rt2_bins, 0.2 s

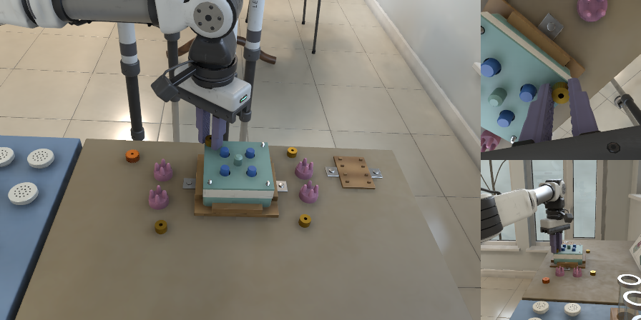R 564 294 68, -1 0 -100, -25 -97 0, 17. Base. Camera 1017 473 489, -70 -19 -69, -34 94 8

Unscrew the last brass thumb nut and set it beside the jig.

0 128 128 128 130 127 218 230 128 128 128
